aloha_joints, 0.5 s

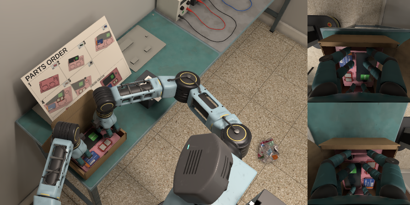R joints 79 25 -77 88 81 -95 -119, 501 -63 57, 0 5 -100, -100 -1 0, 32, tips 19 -23 131, 19 25 131, -19 16 130, -19 -17 130. L joints 79 28 -77 89 82 -95 -120, 501 81 56, -1 -6 -100, 100 1 -1, 32, tips 19 24 131, 19 -25 132, -19 -19 130, -19 19 130. Torso joints 600. Base. Camera 43 306 1247, 28 -43 -86, -77 -64 6
[1.375, 0.486, -1.347, 1.559, 1.425, -1.650, -2.091, 0.29, 0.019, 0.024, 0.131, 0.019, -0.025, 0.132, -0.019, -0.019, 0.130, -0.019, 0.019, 0.130, 1.380, 0.433, -1.352, 1.530, 1.412, -1.651, -2.081, 0.29, 0.019, -0.023, 0.131, 0.019, 0.025, 0.131, -0.019, 0.016, 0.130, -0.019, -0.017, 0.130, 0.600, 0.000, 0.000, 0.000]

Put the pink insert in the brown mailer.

[1.369, 0.493, -1.389, 1.558, 1.420, -1.603, -2.092, 0.15, 0.019, 0.019, 0.130, 0.018, -0.017, 0.130, -0.019, -0.017, 0.130, -0.019, 0.017, 0.130, 1.368, 0.440, -1.388, 1.531, 1.404, -1.608, -2.081, 0.16, 0.019, -0.020, 0.131, 0.019, 0.021, 0.130, -0.019, 0.019, 0.131, -0.019, -0.020, 0.130, 0.599, 0.000, 0.000, 0.000]
